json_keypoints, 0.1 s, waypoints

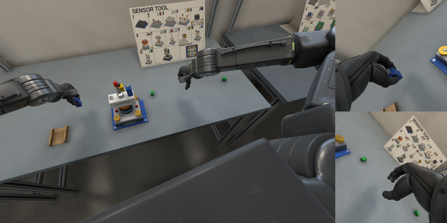R 488 -262 133, 0 0 -100, 100 -1 0, 33, tips 12 16 105, 19 62 106, 5 62 106, -8 33 56, -18 33 50. L 589 187 117, 0 0 -100, -100 7 0, 17, tips 13 -24 104, 20 -53 105, 6 -53 105, -9 -35 47, -18 -35 43. Base. Head -23 57. Camera 118 -27 583, 50 -21 -84, -39 -92 0
{"right": {"points": [488.3, -261.9, 252.6, 461.8, -261.8, 132.5, 515.1, -262.5, 132.6], "thumb": [12.2, 16.4, 104.6], "index": [19.4, 62.4, 105.7], "middle": [5.3, 62.4, 105.6], "ring": [-8.5, 33.4, 55.5], "little": [-18.1, 32.9, 49.8]}, "left": {"points": [588.4, 187.4, 237.3, 570.7, 188.7, 117.2, 607.3, 186.0, 117.4], "thumb": [12.9, -23.5, 104.3], "index": [20.4, -52.7, 105.1], "middle": [6.2, -53.0, 105.0], "ring": [-8.8, -35.1, 47.3], "little": [-18.4, -34.9, 43.1]}, "base": [0.0, 0.0, 0.000], "head": [-0.399, 0.998]}

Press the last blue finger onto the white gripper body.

{"right": {"points": [489.2, -262.6, 252.4, 462.0, -261.8, 132.5, 515.5, -262.4, 132.3], "thumb": [12.4, 15.5, 104.6], "index": [19.4, 62.8, 105.7], "ring": [-8.5, 33.7, 54.8], "little": [-17.5, 33.1, 49.2]}, "left": {"points": [588.6, 187.5, 237.1, 577.7, 188.3, 117.1, 600.7, 186.6, 117.2], "thumb": [14.8, -43.6, 97.4], "index": [18.8, -42.4, 102.3], "middle": [5.1, -43.7, 101.2], "ring": [-8.9, -35.3, 47.1], "little": [-17.8, -34.0, 43.9]}, "base": [-8.0, -27.1, 0.025]}
